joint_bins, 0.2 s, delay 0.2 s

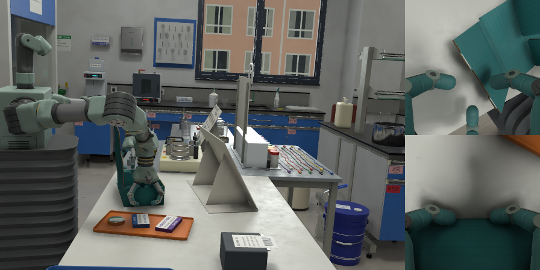R joints 104 35 -128 109 -109 72 78, 459 -202 855, -1 -5 -100, -89 46 -2, 51, tips 0 -33 132, 30 17 135, -30 17 134. L joints 83 53 -94 114 -108 76 -50, 443 171 892, 1 -37 -93, 3 -93 37, 50, tips 0 33 133, 28 -16 133, -28 -16 133. Torso joints 355. Base. Camera 278 -1675 1389, 25 95 -17, 97 -25 5

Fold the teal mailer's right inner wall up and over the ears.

128 128 128 128 128 128 128 116 128 128 129 128 128 128 128 128 128 117 126 131 125 132 116 128 72 128 127 128 128 128 128 129 128 128 128 128 128 128
